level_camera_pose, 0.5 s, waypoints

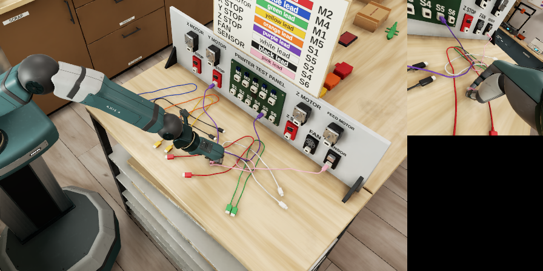R 25 994 683, 8 97 21, 95 -1 -31, 1, tips 17 35 125, 16 58 126, 6 44 67. Base. Camera 1009, -1 78 62, 100 1 0
R506748421508597521595499469001t500500500i500500500m500500500 B500500500

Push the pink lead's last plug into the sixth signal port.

R506749421501600495600500506000t498506498i501494498
